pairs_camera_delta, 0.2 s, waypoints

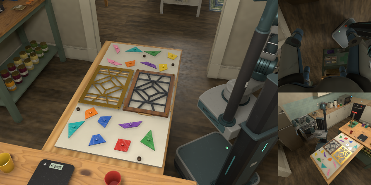R 838 -374 1488, 0 72 69, -90 30 -31, 160, tips 0 -93 158, 93 0 158, 0 93 158, -93 0 158. Base. Camera 1894, 0 -72 -70

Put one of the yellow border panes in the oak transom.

position x=+2 y=+2 z=-1 rotation rx=+0.2 ry=-0.1 rz=+0.1 index index_x=+0 index_y=+0 index_z=+0 ring ring_x=+0 ring_y=+0 ring_z=+0 | base forward=+1 left=+0 turn_left=+0.6
